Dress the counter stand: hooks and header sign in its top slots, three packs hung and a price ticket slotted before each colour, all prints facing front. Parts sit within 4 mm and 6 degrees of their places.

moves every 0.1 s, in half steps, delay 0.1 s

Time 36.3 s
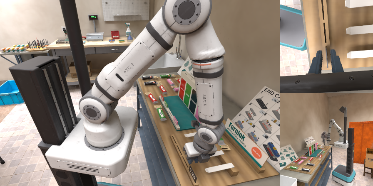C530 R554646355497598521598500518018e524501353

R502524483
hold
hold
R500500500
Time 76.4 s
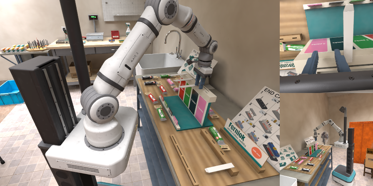C530 R584605448497600500482499598036e517502406

R507528395
R509530396500500500500
R510534397
R509538398
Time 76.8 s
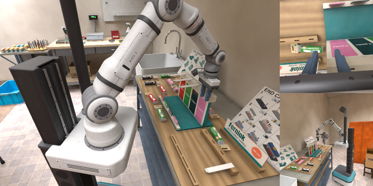C530 R586612426499600500482499598036e517499396

R511542399499500497500
R512546402
R514550403
R515550404
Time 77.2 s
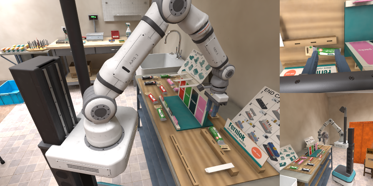C530 R588621405500600500482499598036e521499387

R515552404
R514552406
R514552406
R514550406
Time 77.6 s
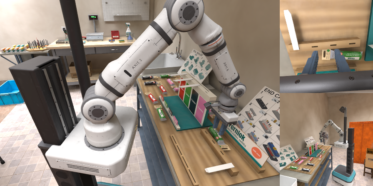C530 R591632385499600501482499598036e528503378

R514552406
R515552408
R512554415
R509552441
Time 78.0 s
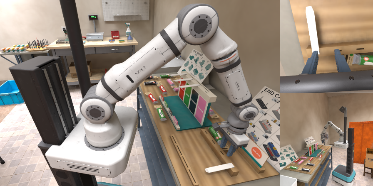C530 R594644365499600501482499598036e536510368

R504546468
R501528489
hold
R500500500
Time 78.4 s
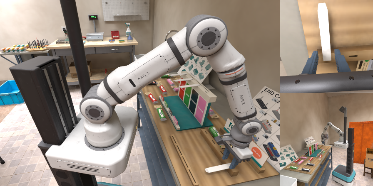C530 R595652359500600500482500598036e541517363

hold
R500502500
R500514500501500498500
R500528500
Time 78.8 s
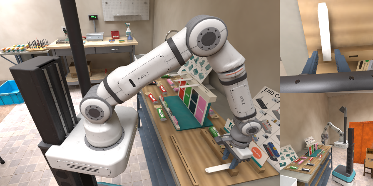C530 R595652359500600500482500598036e541517363

R500536500
R502534501
R500522500
hold
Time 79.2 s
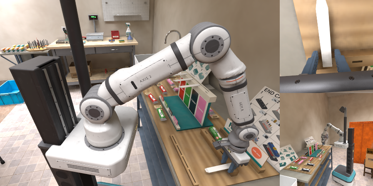C530 R595659359500600501482500598036e544521363

R498502499
R500500500500500500464
hold
hold
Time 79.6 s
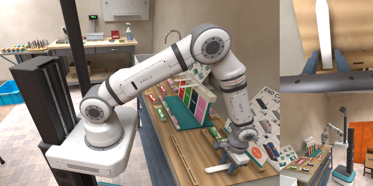C530 R595660359500600501482500598036e545522363

hold
hold
hold
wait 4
R500476500
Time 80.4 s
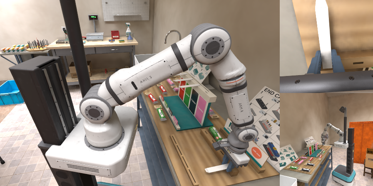C530 R595660359500600501482500598021e545522363

R499450502
R497424510
R492414523
R486416547
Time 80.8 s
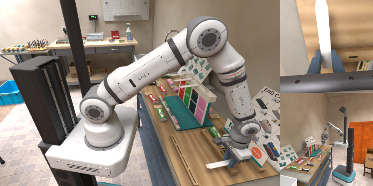C530 R595651359501600501482500598021e540516363

R479424568
R476430582
R476434587
R476434587501500503500
